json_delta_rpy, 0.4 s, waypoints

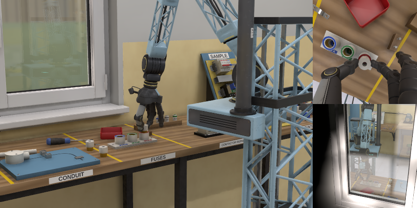R 519 137 74, 16 5 -99, 27 -96 -1, 28, tips 0 -27 175, 30 96 176, 0 23 177, -30 95 176. Camera -1004 1473 547, 72 -67 -18, -68 -73 0

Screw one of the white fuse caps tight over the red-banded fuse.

{"arm": {"position": {"x": 0.4, "y": 2.5, "z": -1.3}, "rotation": {"roll": -0.2, "pitch": -0.1, "yaw": -25.5}, "grip": 0.08, "thumb": {"thumb_x": 0.0, "thumb_y": 13.9, "thumb_z": -4.6}, "index": {"index_x": 0.0, "index_y": -0.3, "index_z": 0.2}, "middle": {"middle_x": 0.0, "middle_y": -20.5, "middle_z": -6.7}, "ring": {"ring_x": 0.0, "ring_y": -0.2, "ring_z": 0.1}}}
